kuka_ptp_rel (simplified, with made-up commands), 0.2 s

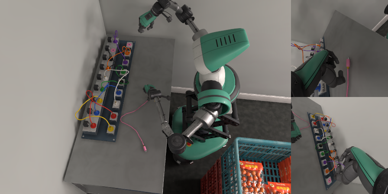R joints 122 56 -60 101 92 -100 7, 479 -229 382, 15 -21 -97, 81 58 0, 11, tips 17 28 106, 17 66 108, 7 44 74, -10 40 66, -21 39 59. L joints 90 54 -86 125 77 -48 -25, 446 32 34, 35 -1 -94, 1 100 -1, 13, tips 17 -27 106, 17 -67 108, 6 -44 74, -10 -40 66, -21 -40 59. Torso joints 191. Base. Camera 368 874 1412, 6 -51 -86, -100 -8 -2

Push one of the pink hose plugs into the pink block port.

R: PTP_REL {A1 -0.23, A2 -0.11, A3 -0.01, A4 0.17, A5 0.28, A6 0.01, A7 -0.12}
R: GRIP(11.3)
L: PTP_REL {A1 0.28, A2 0.40, A3 0.29, A4 0.30, A5 0.37, A6 -0.31, A7 0.14}
L: GRIP(13.6)
L: SET_thumb({thumb_x 0.3, thumb_y -1.7, thumb_z -0.5})
L: SET_little({little_x 0.2, little_y 1.0, little_z 0.3})
